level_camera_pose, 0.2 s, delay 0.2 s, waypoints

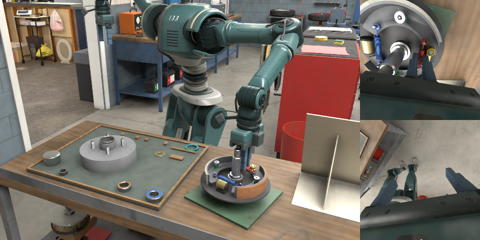R -358 256 1598, 0 100 0, -51 0 86, 110. L 189 497 841, -2 100 -3, 65 3 76, 11. Base. Camera 1444, 0 39 92, 100 0 0
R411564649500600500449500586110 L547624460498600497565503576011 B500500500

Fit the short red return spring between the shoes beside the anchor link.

L547624460497600497565504576025
